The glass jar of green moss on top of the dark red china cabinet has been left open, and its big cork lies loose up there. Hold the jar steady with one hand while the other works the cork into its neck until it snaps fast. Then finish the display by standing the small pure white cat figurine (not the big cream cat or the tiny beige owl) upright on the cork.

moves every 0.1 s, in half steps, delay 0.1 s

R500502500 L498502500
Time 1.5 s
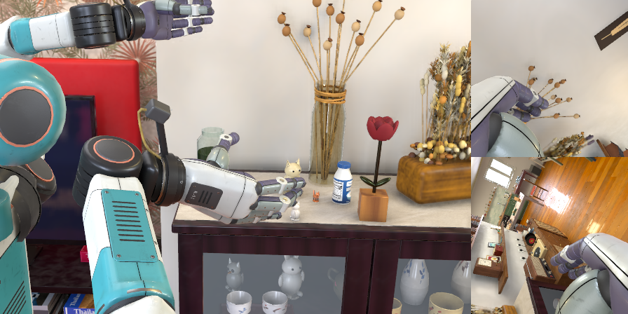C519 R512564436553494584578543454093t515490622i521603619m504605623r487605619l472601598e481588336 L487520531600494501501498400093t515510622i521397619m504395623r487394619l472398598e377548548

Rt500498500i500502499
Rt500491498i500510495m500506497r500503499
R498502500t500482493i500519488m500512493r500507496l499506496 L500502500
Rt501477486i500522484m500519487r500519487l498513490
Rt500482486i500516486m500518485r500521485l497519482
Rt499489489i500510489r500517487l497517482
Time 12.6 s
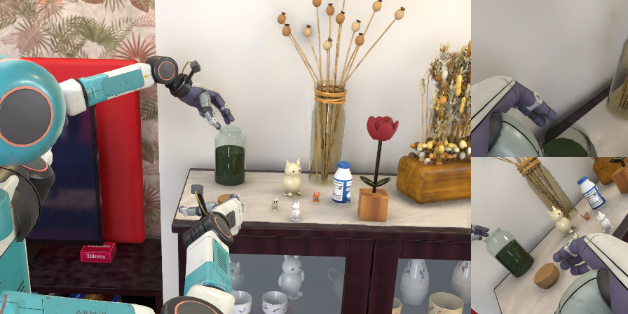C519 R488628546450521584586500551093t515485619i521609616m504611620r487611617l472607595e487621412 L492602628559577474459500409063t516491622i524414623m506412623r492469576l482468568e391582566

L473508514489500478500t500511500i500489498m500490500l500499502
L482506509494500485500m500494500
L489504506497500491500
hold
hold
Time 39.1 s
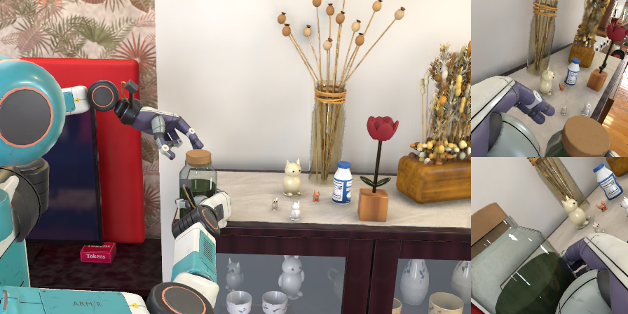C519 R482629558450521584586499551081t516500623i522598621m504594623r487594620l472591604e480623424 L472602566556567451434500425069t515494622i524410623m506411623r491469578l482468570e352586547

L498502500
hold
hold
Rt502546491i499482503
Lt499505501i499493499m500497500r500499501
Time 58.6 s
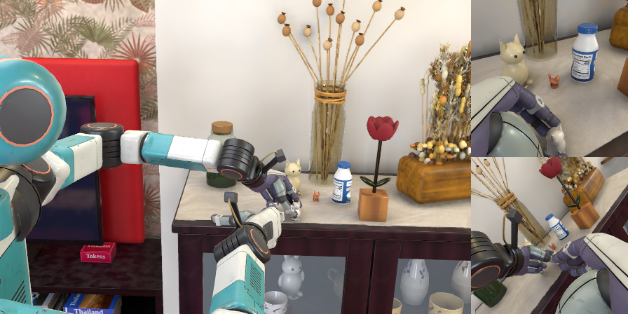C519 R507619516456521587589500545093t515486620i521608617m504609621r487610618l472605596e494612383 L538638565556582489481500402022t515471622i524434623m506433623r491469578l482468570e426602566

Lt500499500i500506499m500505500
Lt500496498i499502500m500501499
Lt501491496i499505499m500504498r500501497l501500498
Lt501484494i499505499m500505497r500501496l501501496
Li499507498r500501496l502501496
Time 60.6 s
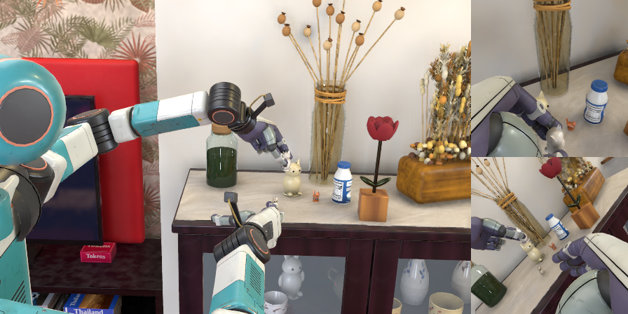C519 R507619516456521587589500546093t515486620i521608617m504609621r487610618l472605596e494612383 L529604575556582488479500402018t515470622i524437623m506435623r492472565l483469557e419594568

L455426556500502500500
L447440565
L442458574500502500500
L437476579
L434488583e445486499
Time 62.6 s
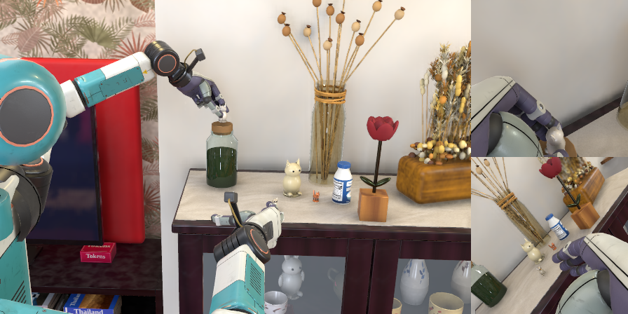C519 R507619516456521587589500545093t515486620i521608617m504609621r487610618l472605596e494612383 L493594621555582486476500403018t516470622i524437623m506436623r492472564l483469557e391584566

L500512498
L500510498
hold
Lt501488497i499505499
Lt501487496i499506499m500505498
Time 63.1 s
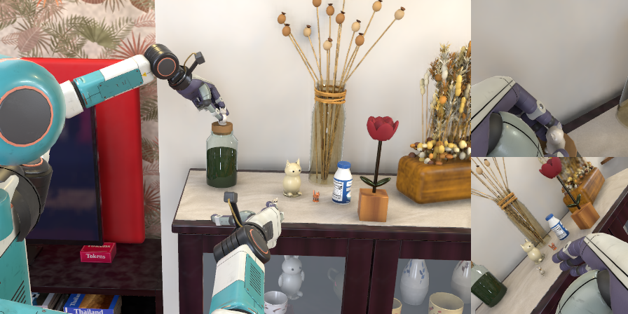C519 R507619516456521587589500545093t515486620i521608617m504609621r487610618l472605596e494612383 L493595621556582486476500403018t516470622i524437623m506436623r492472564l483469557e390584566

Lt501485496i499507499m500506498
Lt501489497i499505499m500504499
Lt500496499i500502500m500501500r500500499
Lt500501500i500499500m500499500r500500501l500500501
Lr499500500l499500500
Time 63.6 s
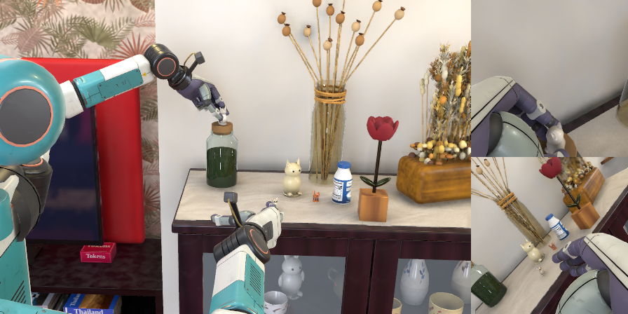C519 R507619516456521587589500545093t515486620i521608617m504609621r487610618l472605596e494612383 L493595621556582486476500403020t516470622i524436623m506435623r493472564l483469557e390584566

Lt500501500i500499500m500499500r500500499l500500499
L500506500t500501500i500499500m500499500r500500499l501500500
Lt500503500i499497500m500496500l501500500
Lt499508500i499491500m500493500r500500503l500500502
Lt499512500i499486499m500490500r499499506l500500509
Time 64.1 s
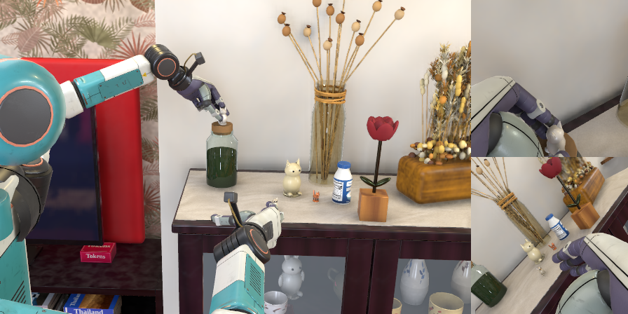C519 R507619516456521587589500545093t515486620i521608617m504609621r487610618l472605596e494612383 L493596621555582486476500403027t516474622i524432624m506431623r492472565l483469557e390584566

Lt499509500i500489499m500492500l500500507
Lt500504500i500495499r499498509l500499510
Lt500501500i500500499m501498500
L498500500r500498506l500499506
L492492501r500499503l500499502
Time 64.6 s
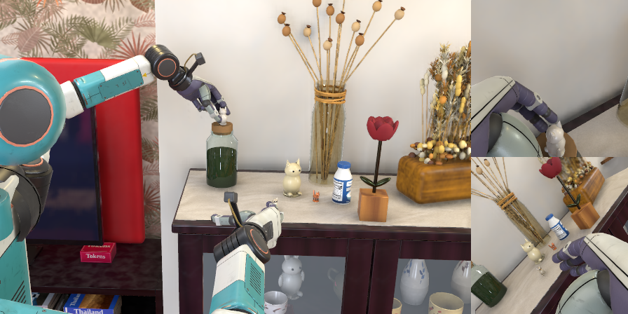C519 R507619516456521587589500545093t515486620i521608617m504609621r487610618l472605596e494612383 L493596621555582486476500403045t515482622i523422623m506423623r491469576l482469568e390584566

L486482502l500499502
L477472504l500499502
L473464506
L462450508e500502500
L454436511
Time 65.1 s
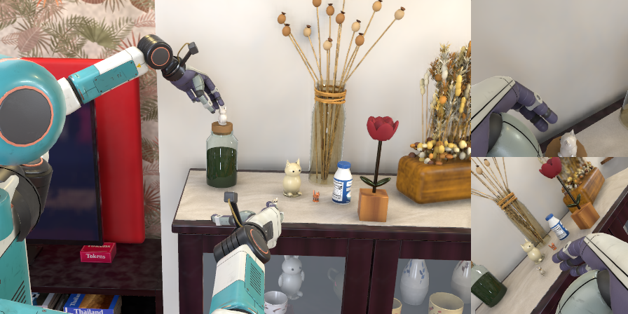C519 R507619516456521587589500545093t515486620i521608617m504609621r487610618l472605596e494612383 L486586622556582486476500403045t515482622i523422623m507423623r492469578l482468570e389584566

L456438511
L462448508
L475464504
L486480502
L492494501
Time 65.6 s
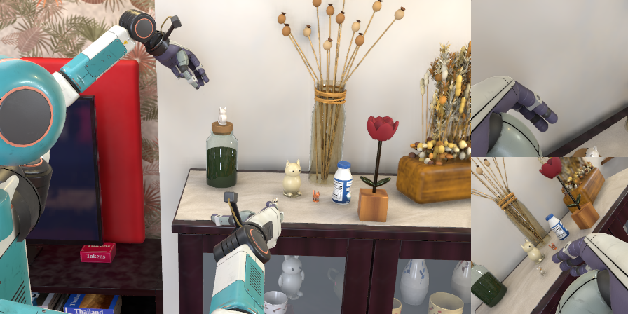C519 R507619516456521587589500545093t515486620i521608617m504609621r487610618l472605596e494612383 L478574624555582486476500403045t515482622i523422623m507423623r492469578l482468570e390583566

hold
L498502500
hold
hold
hold
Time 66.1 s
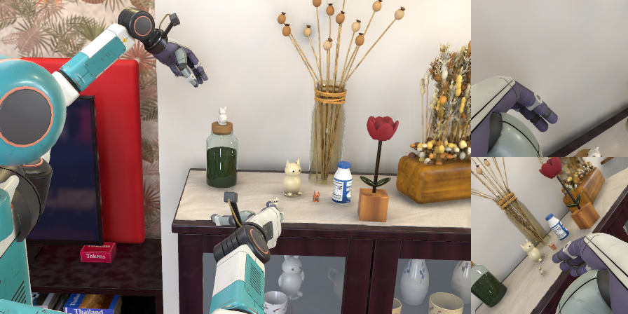C519 R507619516456521587589500545093t515486620i521608617m504609621r487610618l472605596e494612383 L477573625556582486476500403045t515482622i523422623m507423623r492469578l482468570e391583566

hold
hold
hold
hold
hold
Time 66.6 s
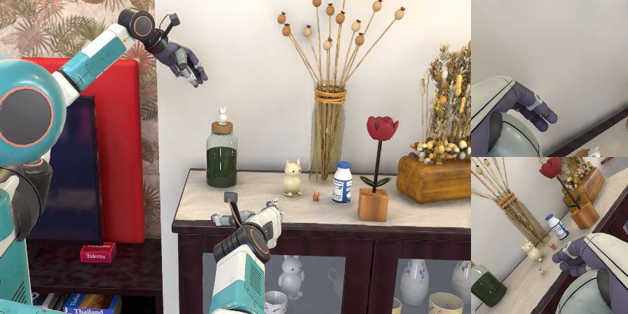C519 R507619516456521587589500545093t515486620i521608617m504609621r487610618l472605596e494612383 L477573625555582486476500403045t515482622i523422623m507423623r492469578l482468570e391583566

hold
hold
hold
hold
hold
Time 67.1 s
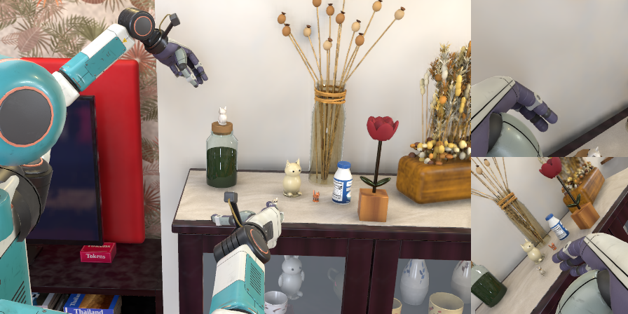C519 R507619516456521587589500545093t515486620i521608617m504609621r487610618l472605596e494612383 L477573625556582486476500403045t515482622i523422623m507423623r492469578l482468570e391583566

done
